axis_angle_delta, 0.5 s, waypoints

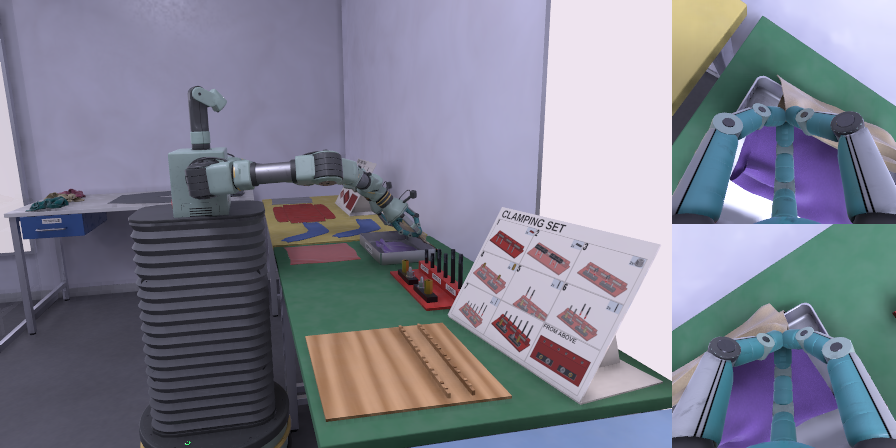R 744 -124 97, 68 -12 -72, -67 -50 -55, 0, tips 0 -8 144, 7 2 144, -8 3 145. L 742 99 95, 68 12 -72, 67 -49 55, 1, tips 0 10 144, 6 -3 143, -8 -4 144. Base. Camera 175 -1733 486, 17 96 -20, 98 -18 -3

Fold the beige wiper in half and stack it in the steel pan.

right position: -0.5 0.0 -0.2; rotation: 0.15 0.99 0.00 1.2; thumb: 0.0 0.8 -0.4; index: -1.4 -0.6 -0.8; middle: 1.6 -0.8 -1.0
left position: -0.4 0.0 -0.2; rotation: 0.03 1.00 -0.01 1.1; gripper: 0.0; thumb: 0.0 -0.8 -0.4; index: -1.1 0.5 -0.7; middle: 1.2 0.6 -0.7
